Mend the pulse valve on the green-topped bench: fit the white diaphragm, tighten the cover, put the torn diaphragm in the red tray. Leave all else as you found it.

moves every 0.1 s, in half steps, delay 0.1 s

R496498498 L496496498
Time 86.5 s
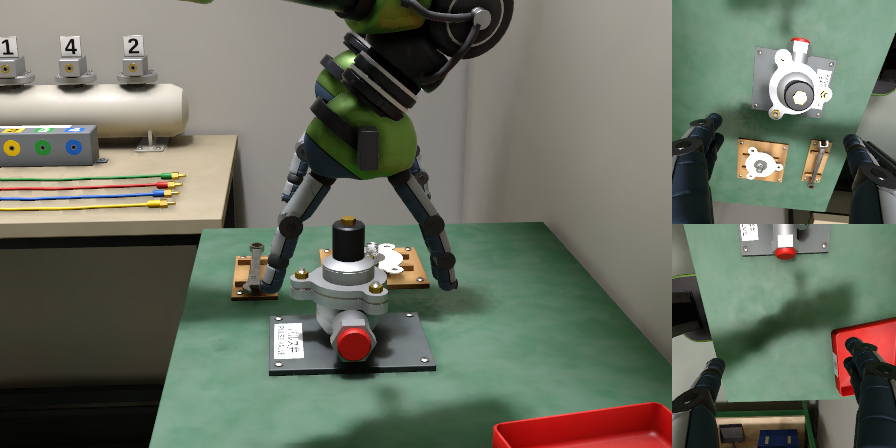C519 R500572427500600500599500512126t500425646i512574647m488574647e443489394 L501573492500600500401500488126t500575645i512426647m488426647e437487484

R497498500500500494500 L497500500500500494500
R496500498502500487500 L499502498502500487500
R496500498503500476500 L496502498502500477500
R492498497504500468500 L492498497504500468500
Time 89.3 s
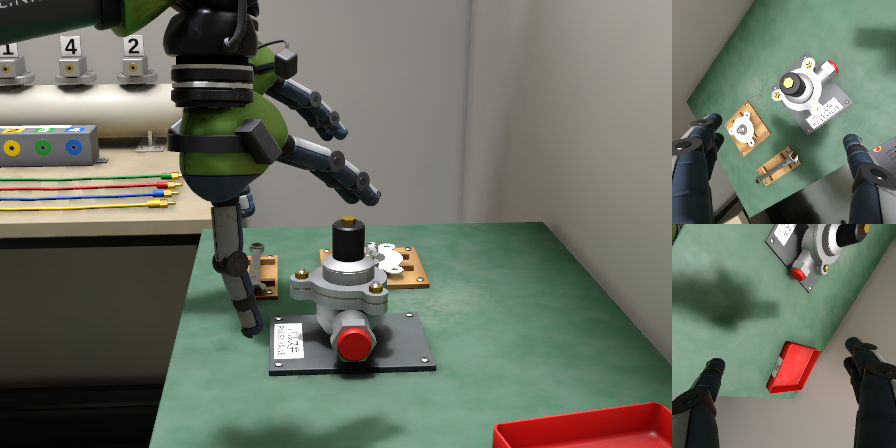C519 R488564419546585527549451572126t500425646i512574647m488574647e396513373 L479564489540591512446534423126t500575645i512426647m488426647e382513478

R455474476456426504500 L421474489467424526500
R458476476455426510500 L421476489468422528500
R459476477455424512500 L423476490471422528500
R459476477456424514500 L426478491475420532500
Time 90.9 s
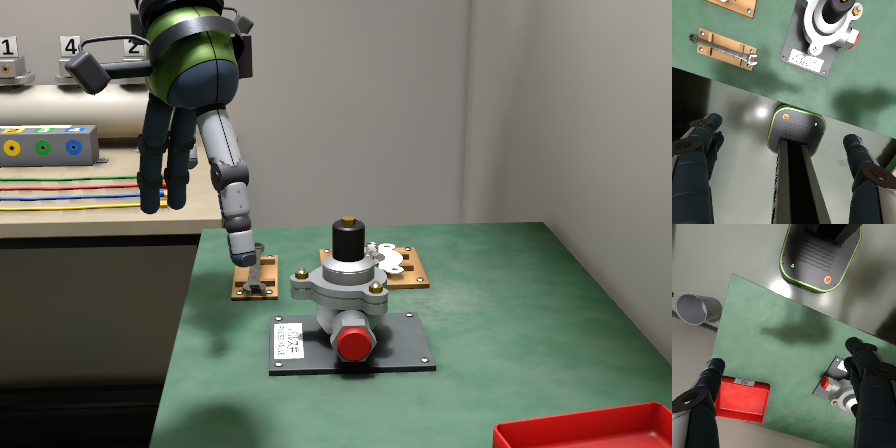C519 R470554409500600500447500585126t500425646i512574647m488574647e393513372 L453557485500600500529500404126t500575645i512426647m488426647e367514475

R502502499 L500502500
hold
hold
hold
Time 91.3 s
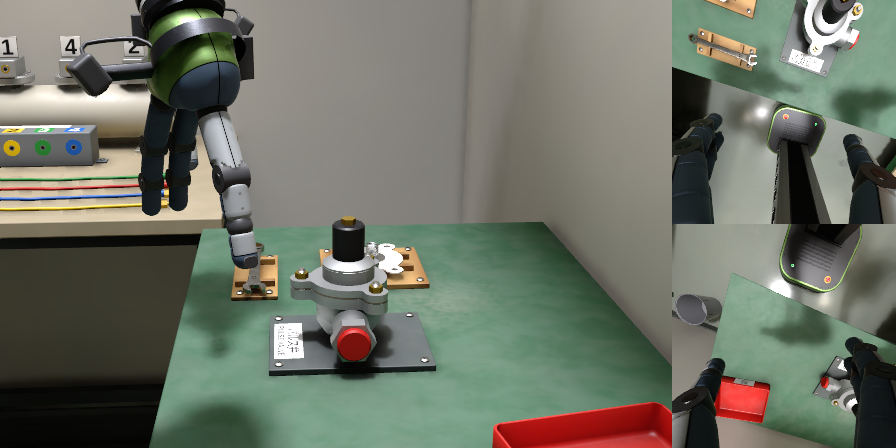C519 R470555409500600500447500585126t500425646i512574647m488574647e393513372 L453557485500600500529500404126t500575645i512426647m488426647e367514475

L499498498
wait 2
B501501500
B503506499
B507516498
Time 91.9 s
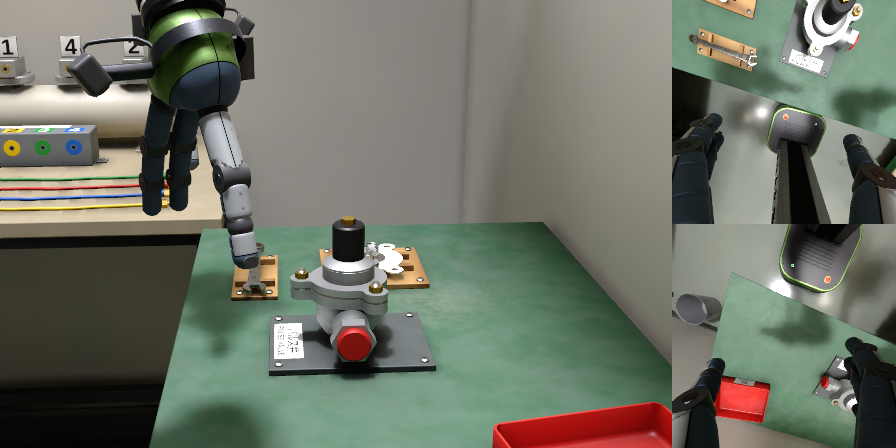C519 R470555409500600500447500585126t500425646i512574647m488574647e393513373 L454557486500600500529500404126t500575645i512426647m488426647e368514476

B513527497
B518536497
B522544496
B524550495
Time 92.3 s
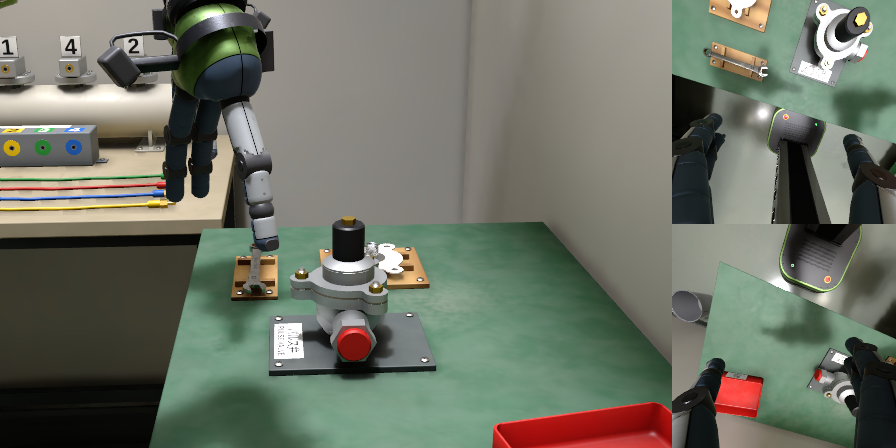C519 R475555423501600500448500585126t500425646i512574647m488574647e398513388 L459557500500600500528500404126t500575645i512426647m488426647e373514490

B527555494
B529559494
B530561493
B529560493
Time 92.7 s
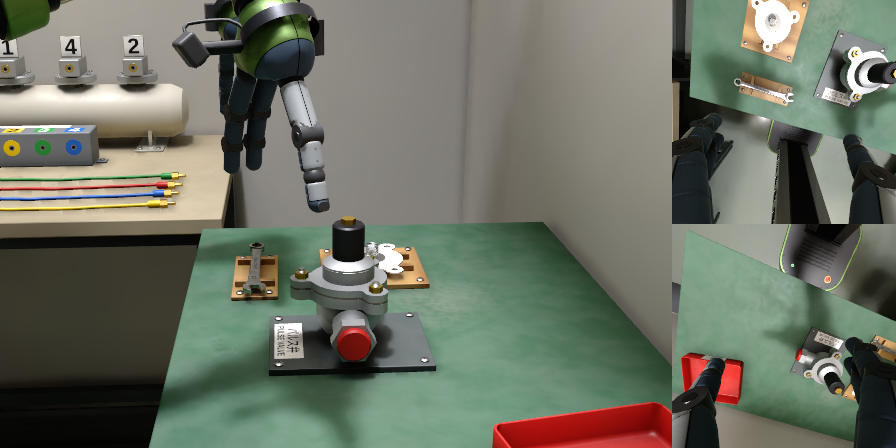C519 R485555448500600500450500586126t500425646i512574647m488574647e407513413 L470557524500600500526500403126t500575645i512426647m488426647e384514516

B529558494
B527555495
B525550495
B521544495
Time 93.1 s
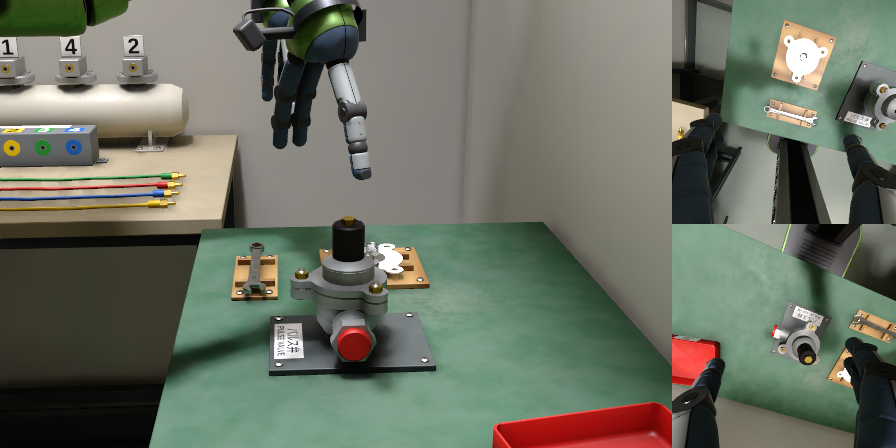C519 R494555471500600499451501587126t500425646i512574647m488574647e415513437 L481557548500600500525500403126t500575645i512426647m488426647e394514541

B517536496
B513527497
B508516498
B503507499
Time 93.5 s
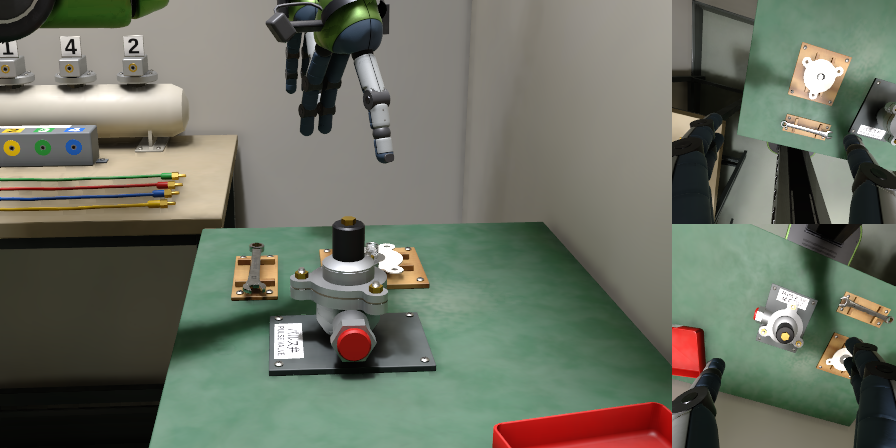C519 R499555483500600499452501588126t500425646i512574647m488574647e419513449 L486557560500600500524500403126t500575645i512426647m488426647e399514553

hold
hold
hold
hold
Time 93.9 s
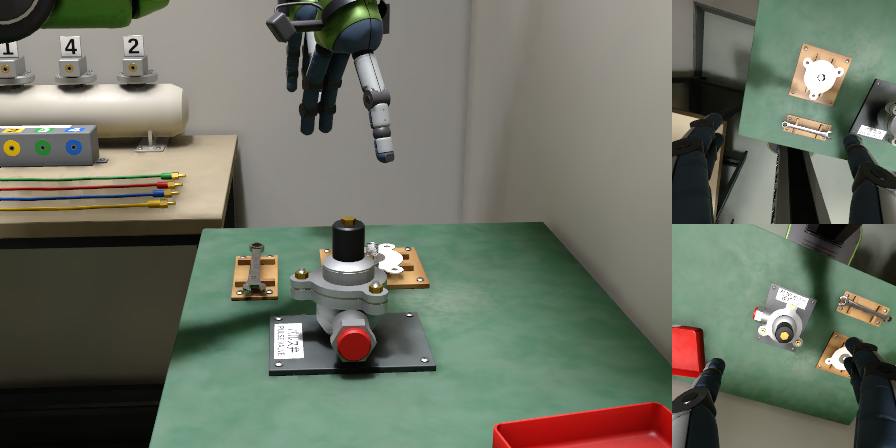C519 R498555481500600500452500588126t500425646i512574647m488574647e419513450 L486557558500600500523500403126t500575645i512426647m488426647e399514553

hold
hold
hold
hold
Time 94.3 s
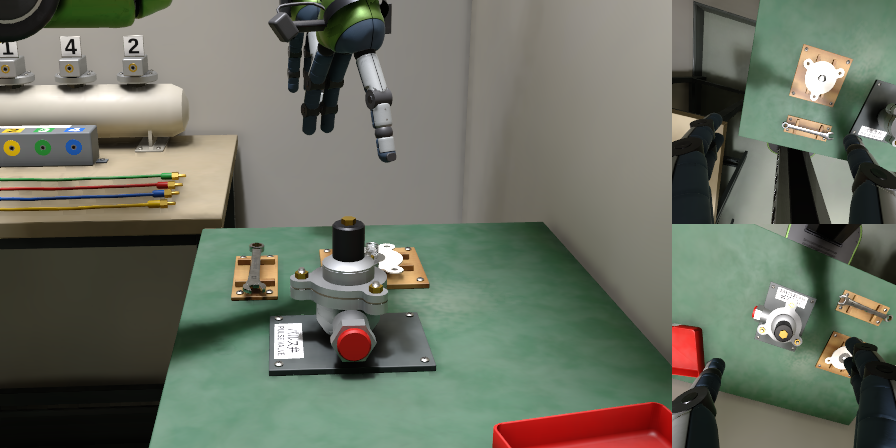C519 R499555483500600500452500588126t500425646i512574647m488574647e420513450 L486557559500600500524500403126t500575645i512426647m488426647e400514553

hold
hold
hold
hold
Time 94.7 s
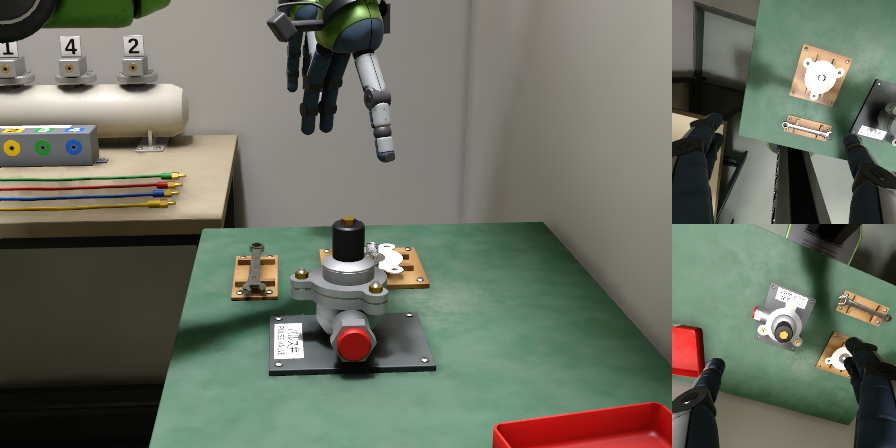C519 R499555482500600500452500588126t500425646i512574647m488574647e419513450 L486557559500600500524500403126t500575645i512426647m488426647e400514553

hold
hold
hold
hold
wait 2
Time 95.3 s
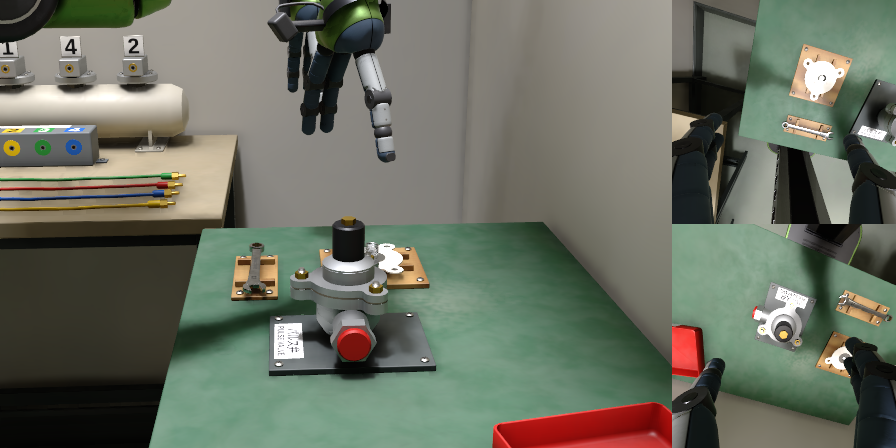C519 R499555482500600500452500588126t500425646i512574647m488574647e420513450 L486557559500600500524500403126t500575645i512426647m488426647e400514553

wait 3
R497504500 L497504500
R497516500e500518500 L497516500e500518500
R497532500e500534500 L497532500e500534500
R499542498e501546502 L499540498e501546502
R499536498e501540502 L499536498e503540500
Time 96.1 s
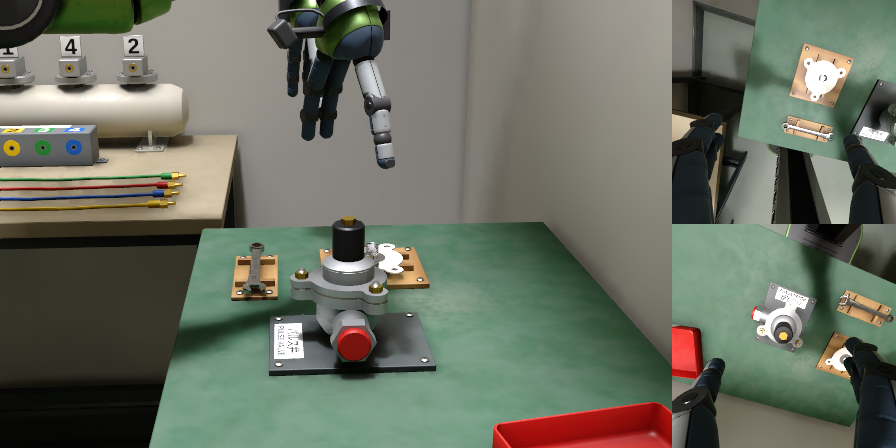C519 R499558482500600500452500588126t500425646i512574647m488574647e419518450 L486561559500600500524500403126t500575645i512426647m488426647e399518553

Re501524502 Le501524502
hold
hold
hold
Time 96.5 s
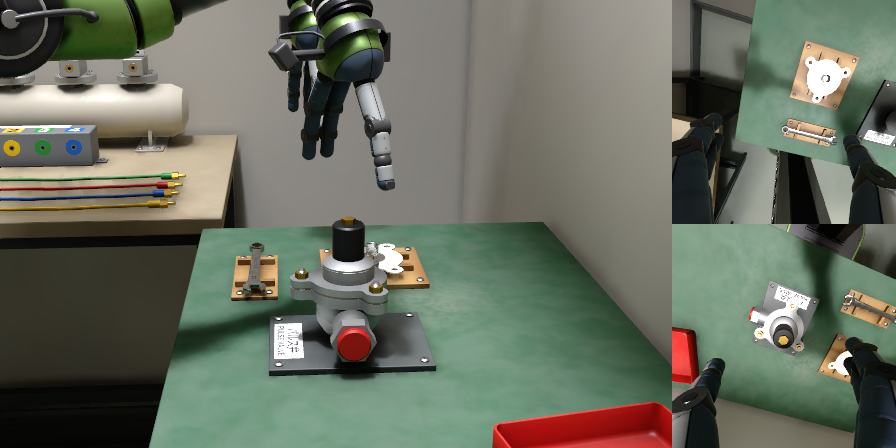C519 R499562482500600500452500588126t500425646i512574647m488574647e420521450 L486564559500600500523500403126t500575645i512426647m488426647e400521553

R497506500500486500500
R500512503500468500500
R501518504500446500500
R502520506500432500500
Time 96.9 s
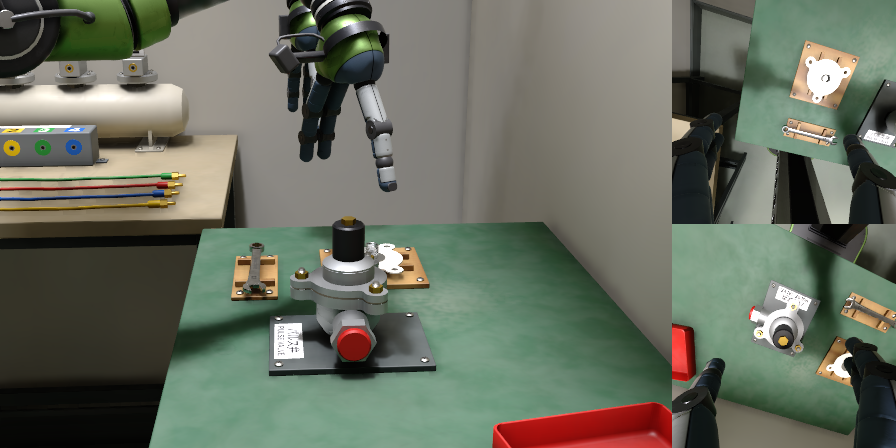C519 R499563483500600500443500582126t500425646i512574647m488574647e418521449 L486564559500600500524500403126t500575645i512426647m488426647e400521553

R502524506500422500500
R501526507502418499500
R501526507502418499500
R501528507502420499500
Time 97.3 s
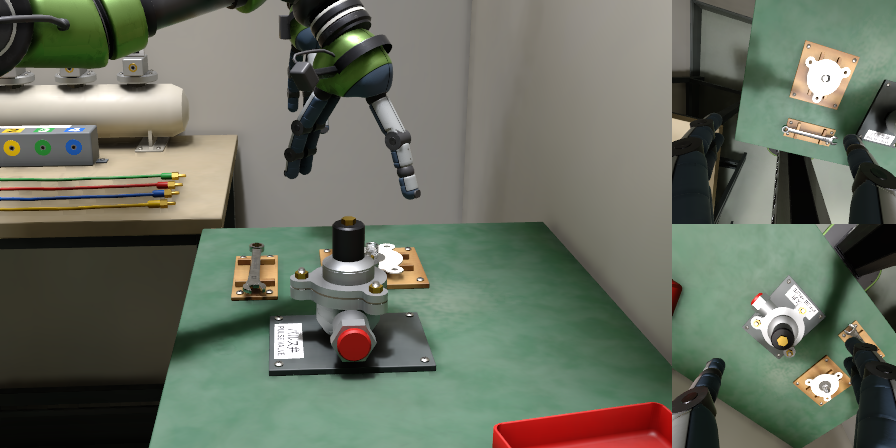C519 R499568484500600500413500549126t500425646i512574647m488574647e412521445 L486564559500600500524500403126t500575645i512426647m488426647e400521553

R502536506502428499500
R502552509502438499500
R501582510502458499500
R499606511
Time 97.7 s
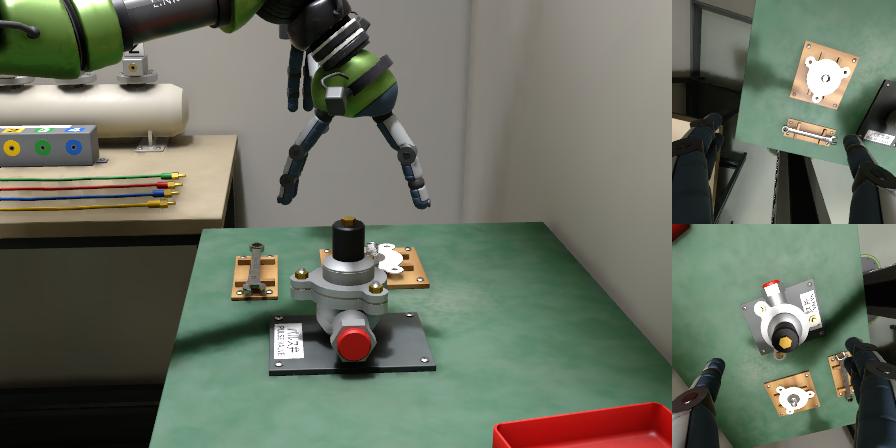C519 R500575485500600500400500509126t500425646i512574647m488574647e408521443 L486564559500600500524500403126t500575645i512426647m488426647e400521553

R499596508
R500570506
R498542501
R497526500
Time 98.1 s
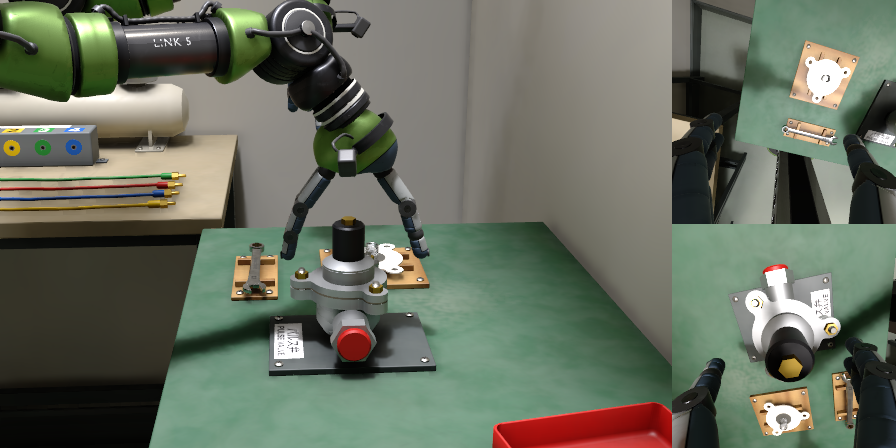C519 R500590487500600500400500503126t500425646i512574647m488574647e410521443 L486564559500600500524500403126t500575645i512426647m488426647e400521553

R496514498
hold
hold
hold
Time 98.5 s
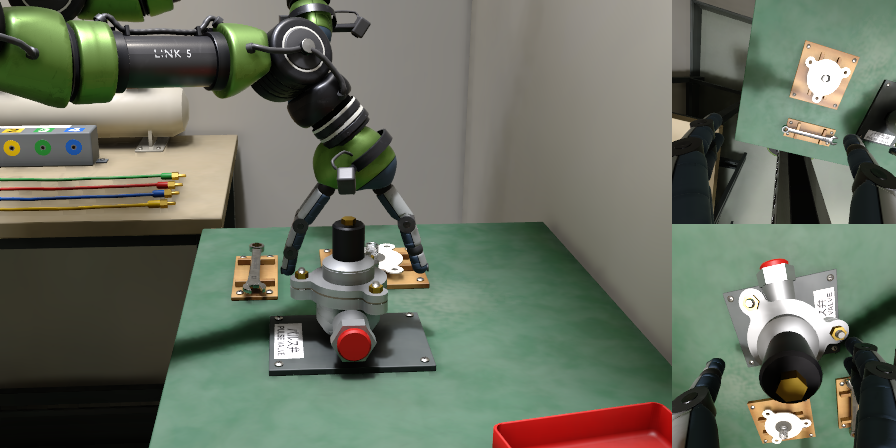C519 R500592487500600500400500503126t500425646i512574647m488574647e410521443 L486564559500600500524500403126t500575645i512426647m488426647e400521553

R513500499
R524502497
R525502492
R512500484
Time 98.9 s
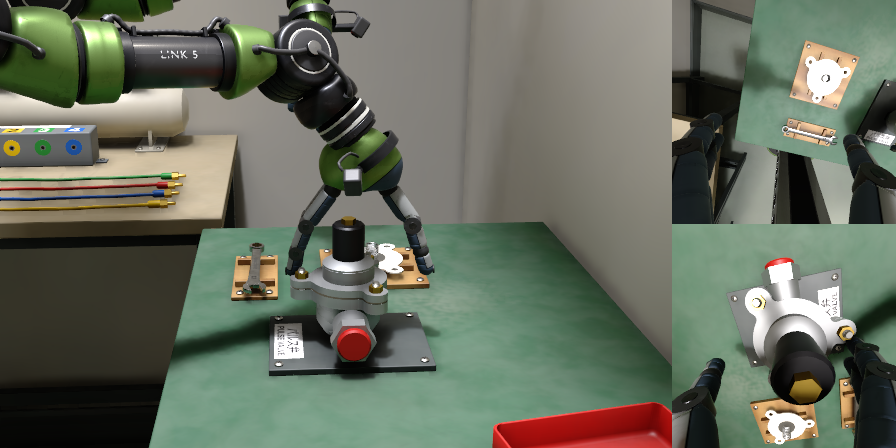C519 R503593487500600501400500504126t500425646i512578645m488574647e412521445 L486564559500600500524500403126t500575645i512426647m488426647e400521553

R503500479i500496502
R499500474i500494503
R496500471i500492503
R498500470i500489505
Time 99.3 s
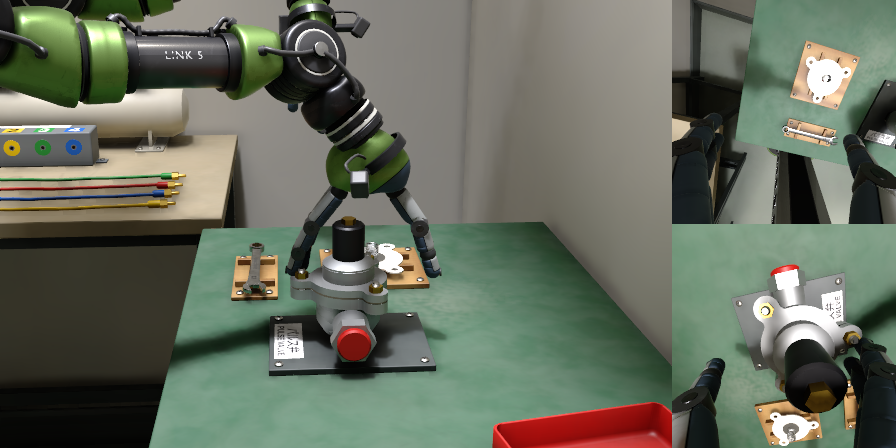C519 R503593484499600501400499505126t500425646i512582643m488574647e411521444 L486564559500600500524500403126t500575645i512426647m488426647e400521553

R499500472i500486505
R500500473i500485506
R499500474499498498500i500485505
R499502474i500486505
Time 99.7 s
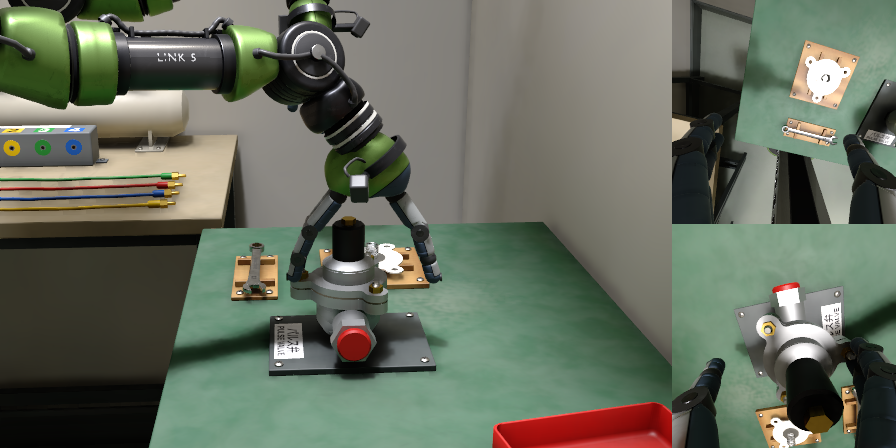C519 R503592480499600501400499505126t500425646i512575646m488579645e409521444 L486564559500600500524500403126t500575645i512426647m488426647e400521553

R498502473m500494502
R499502472m500491504
R500500473i500501500m500488505
R497498476i500507498m500486506
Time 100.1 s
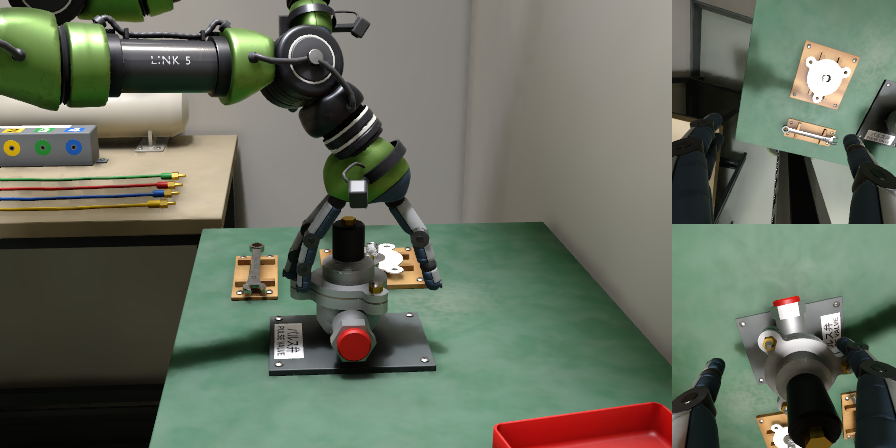C519 R503593475499600500400499504126t500425646i512565649m488581643e408521443 L486564559500600500524500403126t500575645i512426647m488426647e400521553

R485498486i500508497m500486506
R472500501i500506498m500487505
R471500528i500504499
R481500551
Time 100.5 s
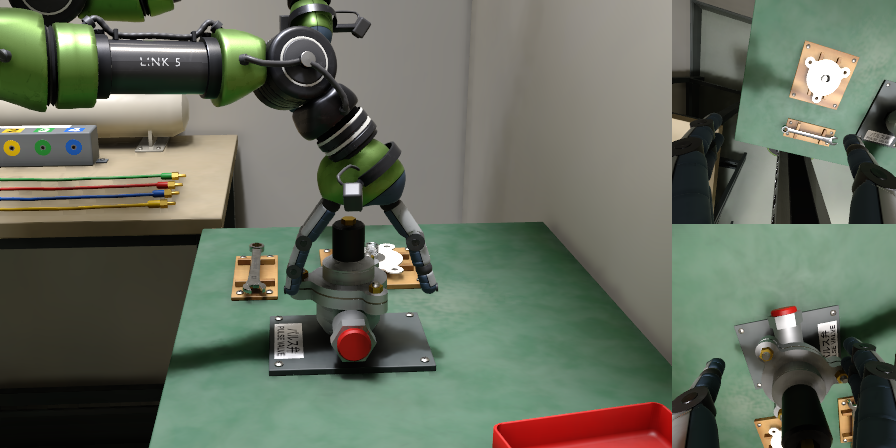C519 R500593474499600500400499503126t500425646i512573647m488568649e405521442 L486564559500600500523500403126t500575645i512426647m488426647e400521553

R496500572m500498501
R510500576m500496501
R524498556m500497501
R529498528i500499500m500503499
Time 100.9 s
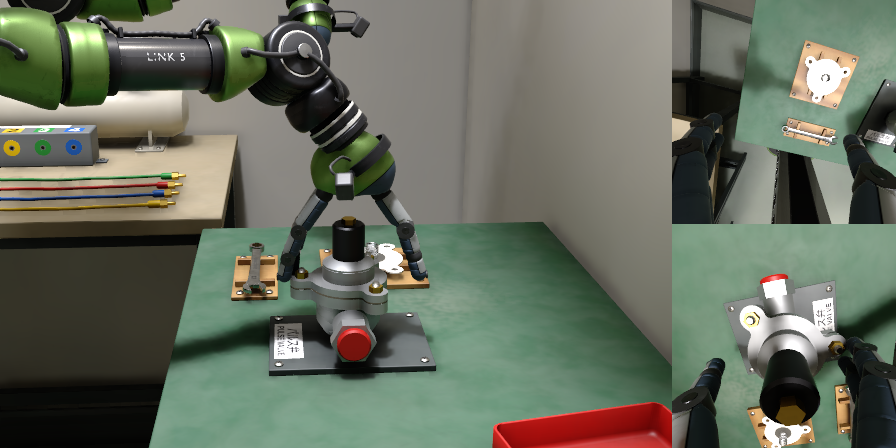C519 R501593486500600500400500503126t500425646i512576646m488567649e410521444 L486564559500600500524500403126t500575645i512426647m488426647e400521553

R523498499m500506498
R510498484i500497501m500506498
R500500476i500496501
R496502474i500494502
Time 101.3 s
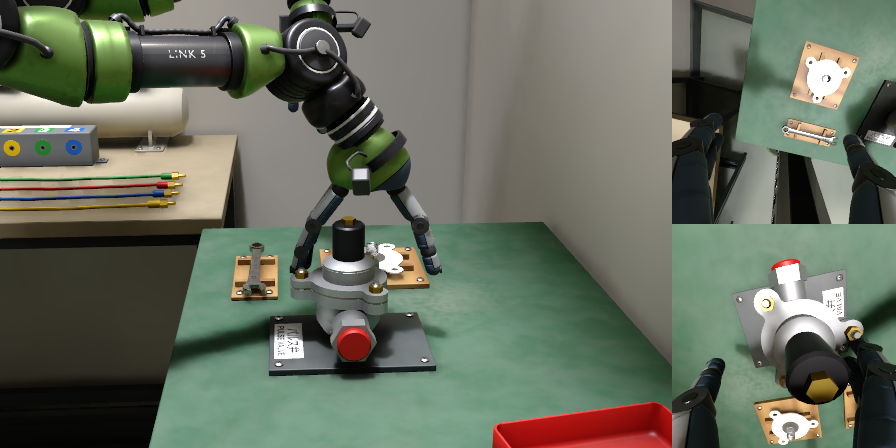C519 R504592486500600501400500505126t500425646i512579645m488573647e412521445 L486564559500600500524500403126t500575645i512426647m488426647e400521553

R496502471i500492503
R498500470i500489505
R501500470i500487506
R500500473i500485506
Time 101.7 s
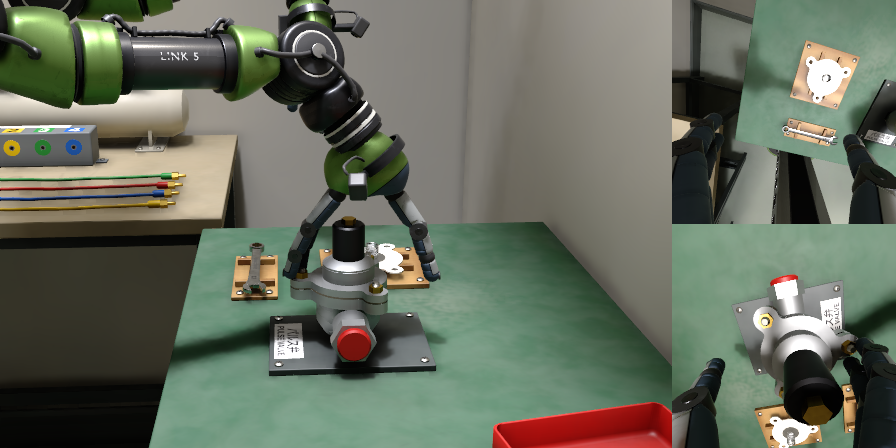C519 R503593481499600500400499505126t500425646i512581644m488575646e410521444 L486564559500600500524500403126t500575645i512426647m488426647e400521553

R499500474i500485506
R499502474i500486505
R499502472i500488504m500495502
R499502472m500491504
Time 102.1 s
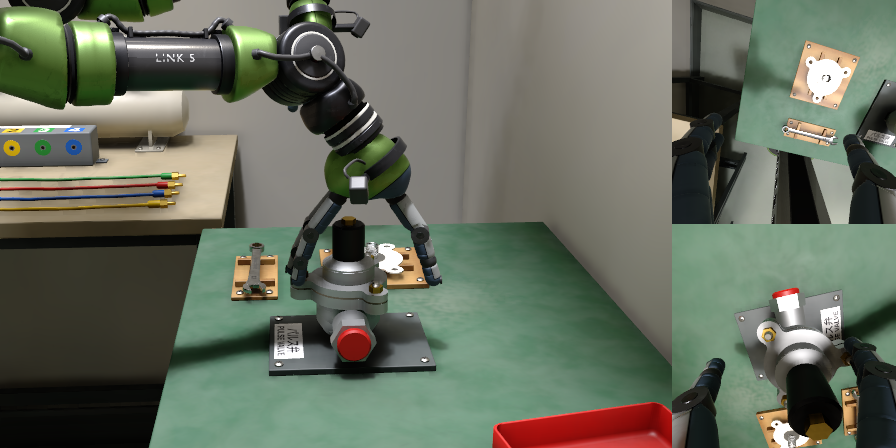C519 R503593478499600500400499505126t500425646i512568649m488582643e409521443 L486564559500600500524500403126t500575645i512426647m488426647e400521553

R499500472i500499500m500488505
R497500476i500507498m500486506
R485500486i500509497m500486505
R472500501m500487505
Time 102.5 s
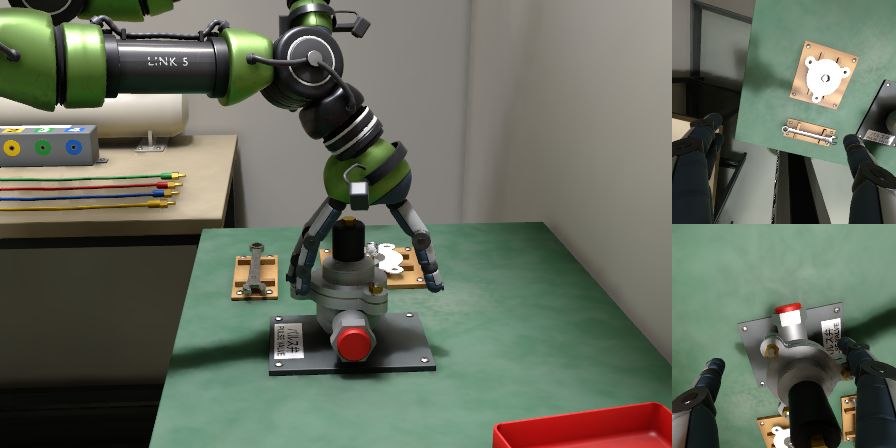C519 R503593474499600500400499504126t500425646i512570648m488575646e407521443 L486564559500600500523500403126t500575645i512426647m488426647e400521553

R471500528m500490503
R481500551i500502499
R496500572m500497501
R509500574m500496502
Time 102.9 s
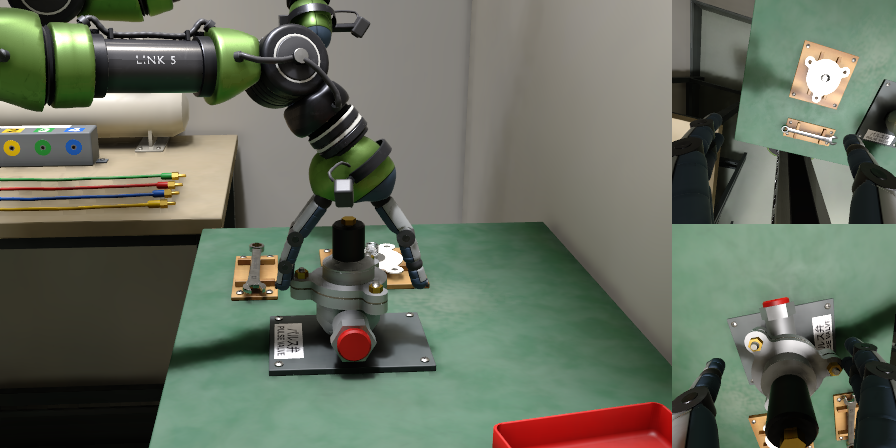C519 R499593480499600500400499503126t500425646i512574647m488571647e407521442 L486564559500600500524500403126t500575645i512426647m488426647e400521553

R522500553
R528500526m500503499
R523498499m500506498
R511498485i500497502
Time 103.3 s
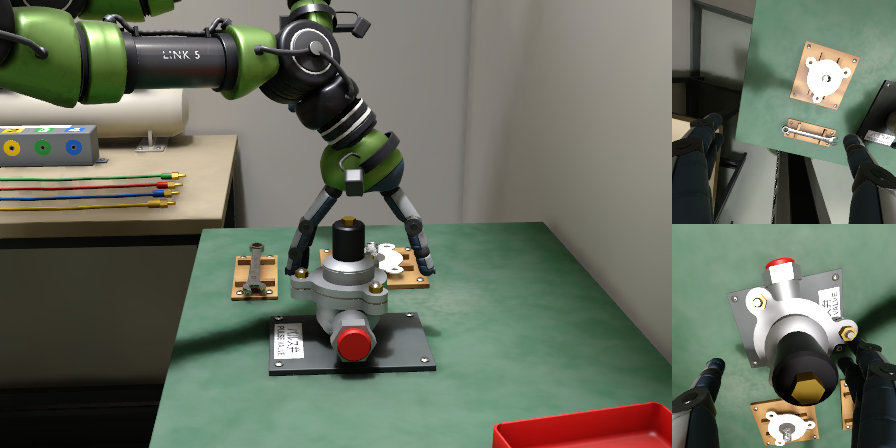C519 R503593487500600500400500504126t500425646i512577645m488570648e412521445 L486564559500600500524500403126t500575645i512426647m488426647e400521553

R500500476i500496502
R496502474i500494503
R495502470i500492503
R498500467i500490504
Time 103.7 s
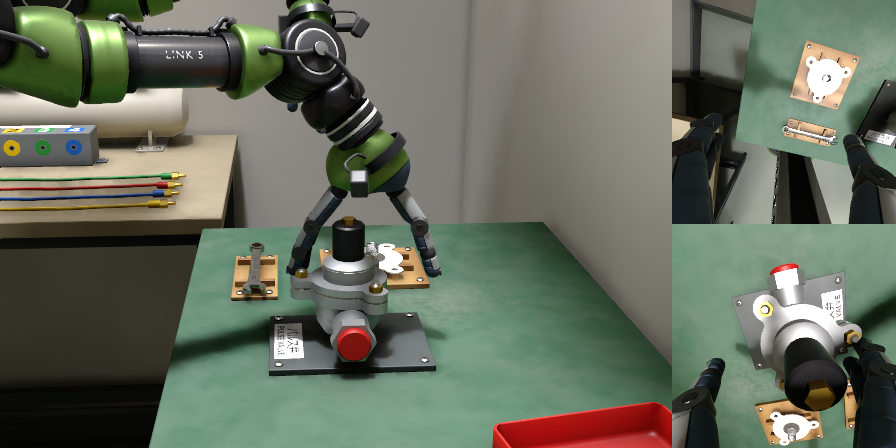C519 R503593484499600500400499505126t500425646i512582643m488573647e411521444 L486564560500600500524500403126t500575645i512426647m488426647e400521554

R501500470i500487506
R500500473i500485506
R499500474i500485506
R499502474i500486505
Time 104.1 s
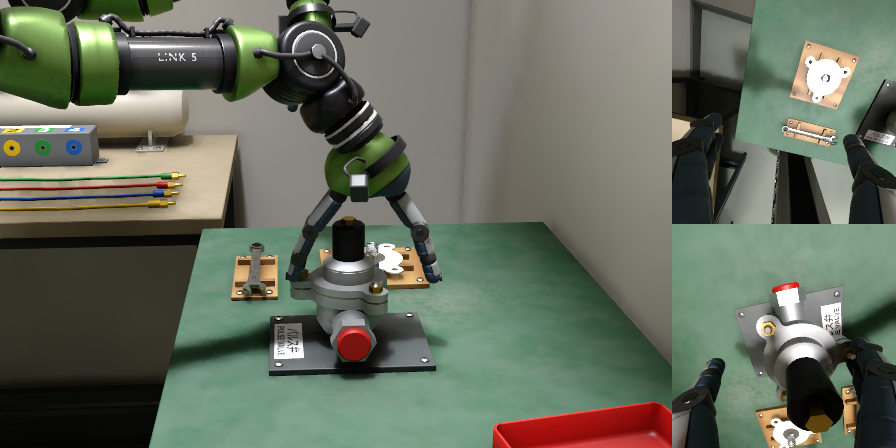C519 R503592480499600501400499505126t500425646i512576646m488578645e410521444 L486564559500600500524500403126t500575645i512426647m488426647e400521553

R499502472i500488504m500495502
R499502472m500491504
R499500472i500499500m500488505
R497500476i500507498m500486506
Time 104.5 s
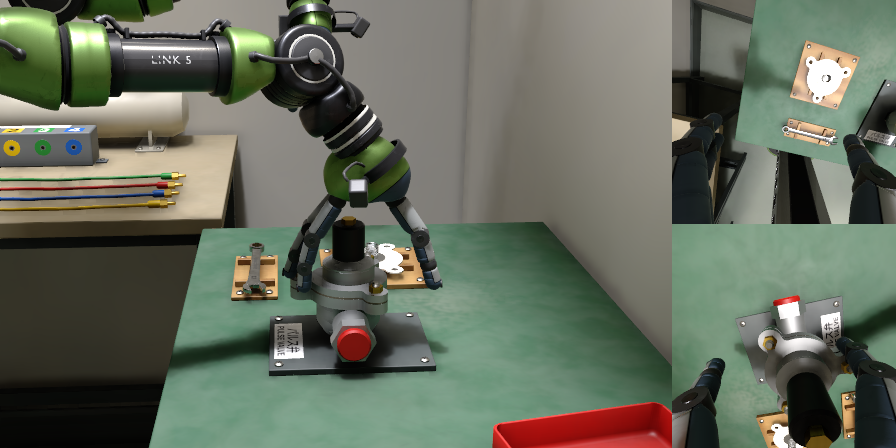C519 R503593475499600500400499504126t500425646i512565650m488581643e408521443 L486564559500600500524500403126t500575645i512426647m488426647e400521553

R485500486i500509497m500486505
R472500498m500487505
R471500504m500490503
Ri500502499
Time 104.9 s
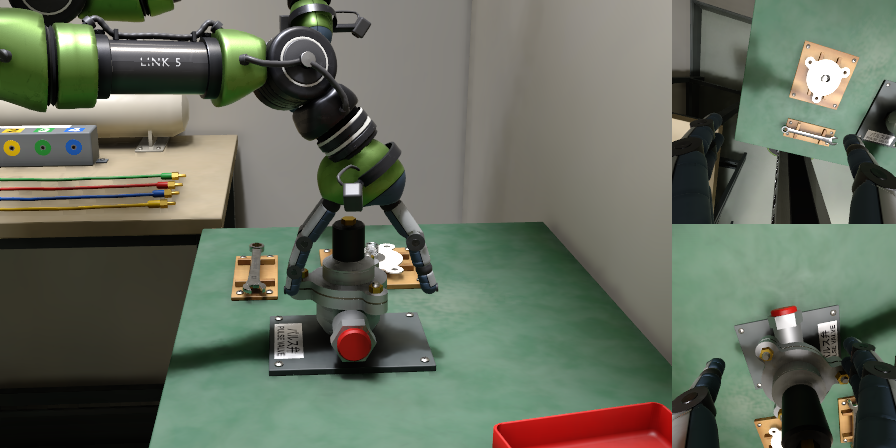C519 R500593474499600500400499503126t500425646i512573647m488568648e404521441 L486564559500600500523500403126t500575645i512426647m488426647e400521553

Rm500498501
Rm500501500
Rm500503499
Rm500504499
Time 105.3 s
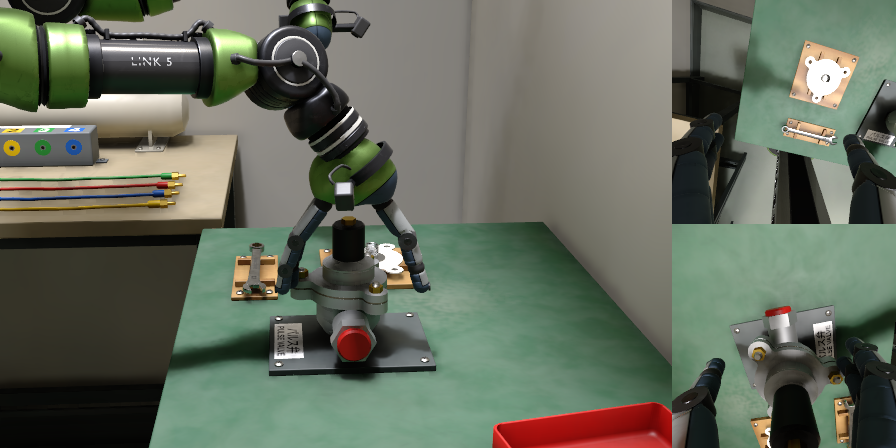C519 R500593474500600500400500503126t500425646i512574647m488567649e404521441 L486564559500600500524500403126t500575645i512426647m488426647e400521553

R496500514m500505499
R496498535m500504499
R499498557m500503499
R504498571
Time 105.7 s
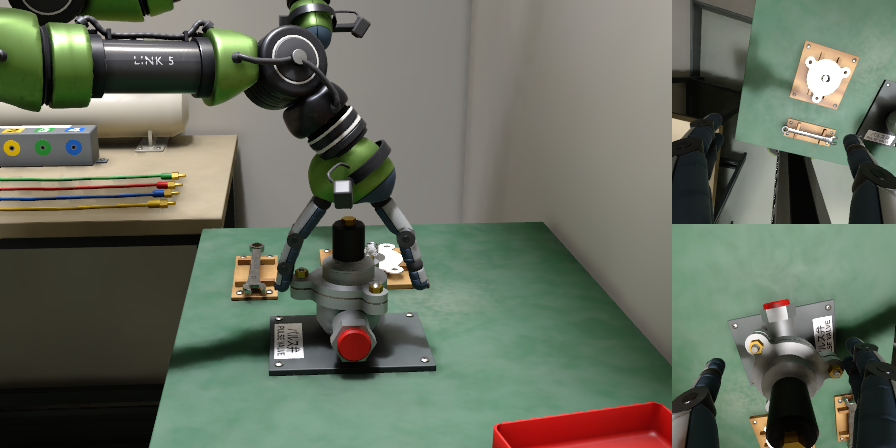C519 R499593479500600500400500503126t500425646i512574647m488574647e406521442 L486564559500600500524500403126t500575645i512426647m488426647e400521553

R514498562
R526498539
R528498510
R516500491i500498501
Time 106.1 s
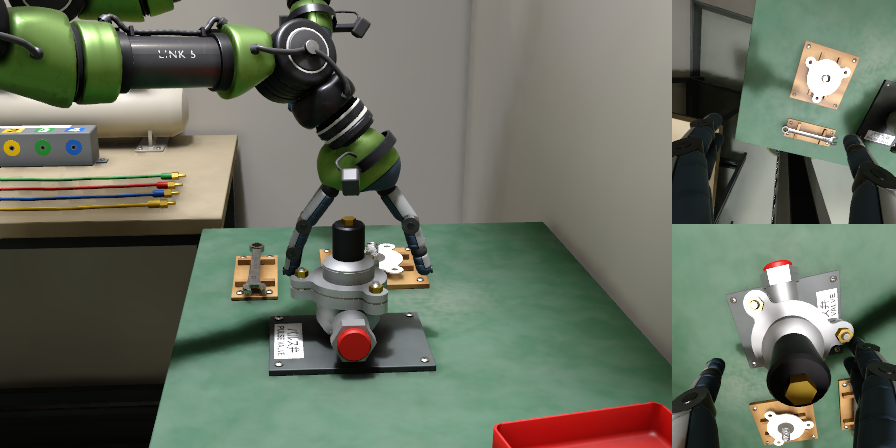C519 R503593487500600500400500504126t500425646i512576646m488574647e412521445 L486564559500600500524500403126t500575645i512426647m488426647e400521553

R507500481
R499500474i500495502
R496500471
R497500469i500491504
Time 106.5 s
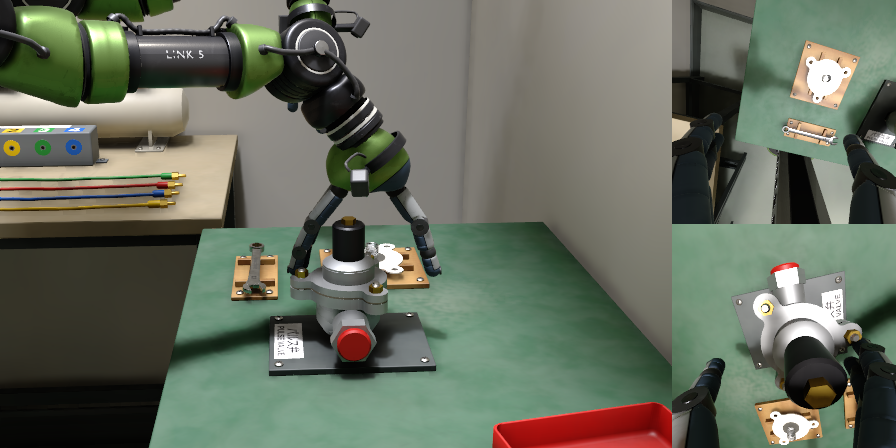C519 R503593484499600500400499505126t500425646i512581643m488574647e411521444 L486564559500600500524500403126t500575645i512426647m488426647e400521553

R499500472i500488505
R500500473i500486506
R500500476i500486506
R499502474i500486505
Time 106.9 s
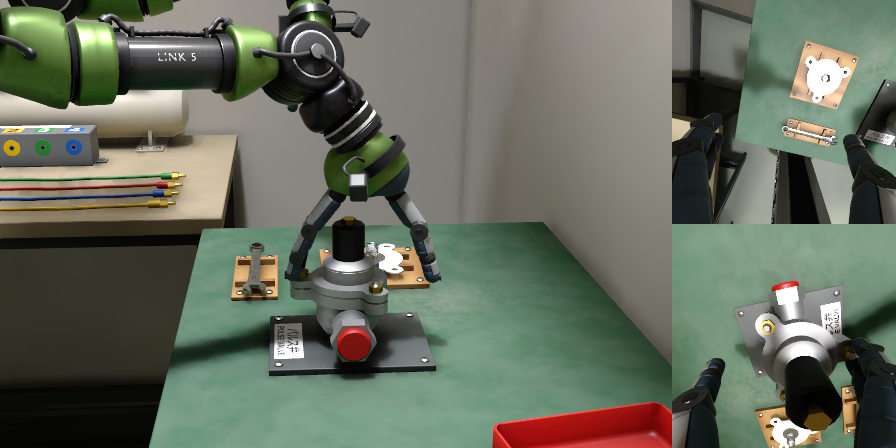C519 R503592480499600501400499504126t500425646i512576646m488577646e410521444 L486564559500600500524500403126t500575645i512426647m488426647e400521553

R498502473i500488504m500497501
R499502472m500493502
R501500470m500490504
R502500472i500504499m500487505
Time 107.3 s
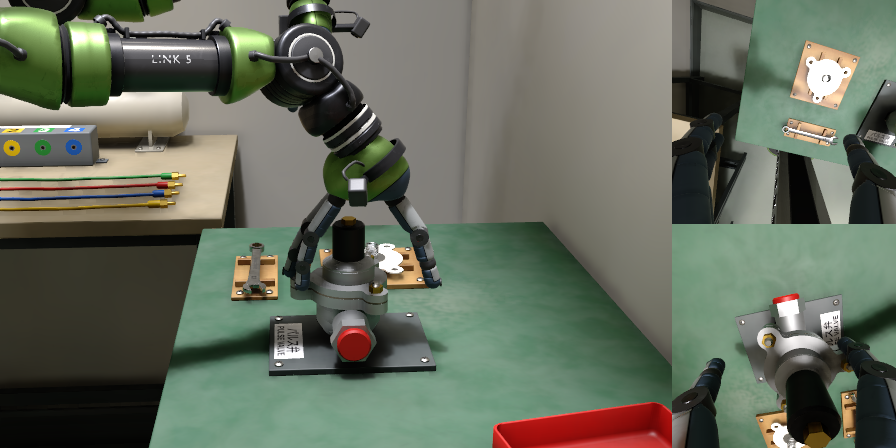C519 R503593476499600500400499504126t500425646i512565649m488582643e408521443 L486564559500600500524500403126t500575645i512426647m488426647e400521554

R493498480i500508498m500486506
R476498494i500508497m500487505
R468500515m500490504
R476500539
